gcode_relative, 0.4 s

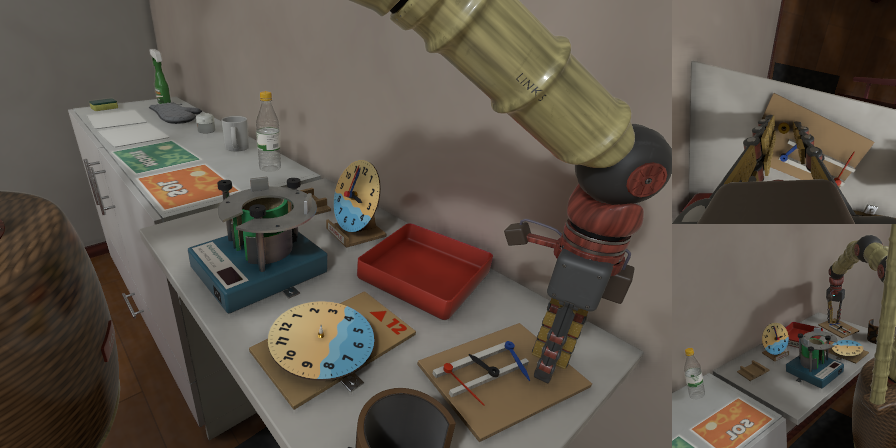R 784 -216 28, 1 0 -100, -80 -60 -1, 29. Camera 389 -516 452, 25 84 -49, 96 -27 2

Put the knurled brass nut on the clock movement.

G91 G1 X-0.9 Y0.0 Z-0.6 A0.0 B0.0 C0.0 S12.1
